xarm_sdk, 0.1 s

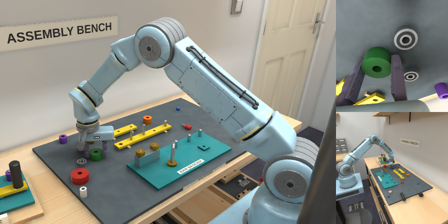R 621 185 33, 0 1 -100, 51 86 1, 41. Base. Camera -161 614 622, 64 -63 -44, -68 -73 5
arm.set_servo_cartesian([621.1, 184.6, 32.6, 179.6, -0.2, 149.5])
arm.set_gripper_position(486)
base.move(0.0, 0.0, 0.0)

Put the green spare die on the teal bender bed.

arm.set_servo_cartesian([617.4, 179.8, 40.5, 179.5, -0.2, 149.5])
arm.set_gripper_position(357)
base.move(0.0, 0.2, 0.0)
